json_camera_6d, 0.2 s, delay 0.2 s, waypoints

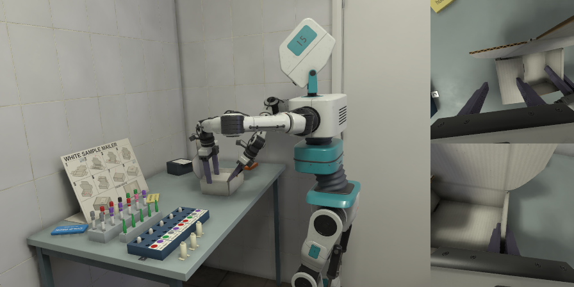R 90 192 1803, -51 77 40, 40 -20 89, 9. L -10 160 1593, 14 92 36, 39 -38 84, 80. Base. Camera 559, -6 -98 -19
{"right": {"position": [0.090, 0.192, 1.803], "rotation": [-0.763, -0.612, 0.208, 0.403, -0.198, 0.894], "gripper": 0.009}, "left": {"position": [-0.010, 0.160, 1.593], "rotation": [-0.911, -0.022, 0.411, 0.387, -0.384, 0.838], "gripper": 0.080}, "base": [0.000, 0.000, 0.000]}

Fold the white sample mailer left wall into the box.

{"right": {"position": [0.090, 0.192, 1.804], "rotation": [-0.766, -0.607, 0.214, 0.407, -0.199, 0.892], "gripper": 0.004}, "left": {"position": [-0.006, 0.175, 1.604], "rotation": [-0.908, -0.021, 0.419, 0.386, -0.431, 0.815], "gripper": 0.080}, "base": [0.000, 0.000, 0.001]}
